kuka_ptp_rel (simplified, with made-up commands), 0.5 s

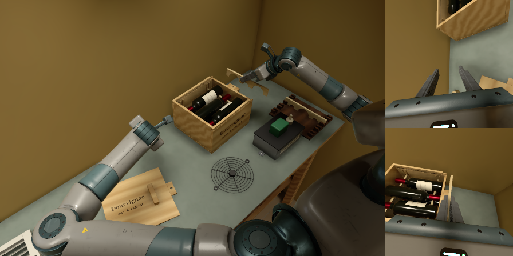R joints 55 37 -39 103 -134 79 24, 779 -223 217, 67 23 -71, 33 -94 0, 8. L joints 76 58 -81 117 -132 59 -5, 703 269 185, 68 -19 -71, -72 -37 -59, 63. Torso joints 774. Base. Camera -34 425 989, 61 -29 -73, -45 -90 -2

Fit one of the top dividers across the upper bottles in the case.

R: PTP_REL {A1 2.78, A2 -8.12, A3 -3.66, A4 -5.69, A5 -5.34, A6 0.44, A7 2.76}
R: GRIP(0.5)
L: PTP_REL {A1 0.02, A2 0.02, A3 0.01, A4 0.14, A5 -0.06, A6 0.09, A7 0.09}
